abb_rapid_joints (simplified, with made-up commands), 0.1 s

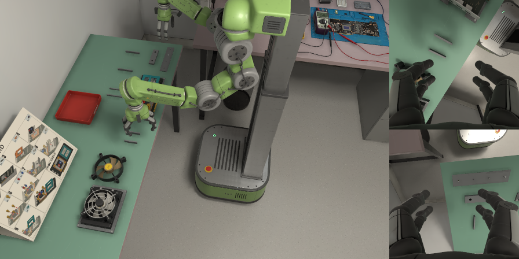R joints 15 -20 71 64 116 153 15, 458 -299 116, 0 0 -100, 7 100 0, 92, tips 19 -54 147, 18 54 147, -18 54 147, -18 -54 146. L joints 23 -19 62 75 107 163 110, 427 340 112, 1 -1 -100, -90 -44 0, 80, tips 18 48 147, 18 -48 147, -18 -48 147, -18 48 147. Torso joints 722. Base. Camera 50 1133 1295, 10 -57 -82, -98 -17 0
T_ROB_R: MoveAbsJ [15.1,-19.6,70.8,63.7,115.9,152.8,14.7], v10, fine, tool0;
T_ROB_R: g_MoveTo 92.4;
T_ROB_R: Set_thumb [19.0,-54.4,146.7];
T_ROB_R: Set_index [18.4,53.9,146.6];
T_ROB_R: Set_middle [-18.4,53.9,146.6];
T_ROB_R: Set_ring [-18.4,-54.1,146.3];
T_ROB_L: MoveAbsJ [22.9,-19.3,62.5,75.1,107.4,163.2,110.0], v10, fine, tool0;
T_ROB_L: g_MoveTo 79.9;
T_ROB_L: Set_thumb [18.4,48.0,146.7];
T_ROB_L: Set_index [18.4,-47.9,146.6];
T_ROB_L: Set_middle [-18.4,-47.9,146.7];
T_ROB_L: Set_ring [-18.4,48.4,146.8];
Set_torso [721.7];
Set_base [0.0,0.0,0.0];

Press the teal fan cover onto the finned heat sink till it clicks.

T_ROB_R: g_MoveTo 92.3;
T_ROB_R: Set_index [18.4,54.7,146.4];
T_ROB_R: Set_middle [-18.4,54.9,146.4];
T_ROB_R: Set_ring [-18.4,-53.8,146.3];
T_ROB_L: MoveAbsJ [29.1,-16.6,62.1,72.5,107.5,162.5,107.4], v300, fine, tool0;
T_ROB_L: g_MoveTo 80.0;
T_ROB_L: Set_thumb [18.4,48.3,146.3];
T_ROB_L: Set_index [18.4,-47.2,146.6];
T_ROB_L: Set_middle [-18.4,-47.8,146.8];
T_ROB_L: Set_ring [-18.4,47.9,146.9];
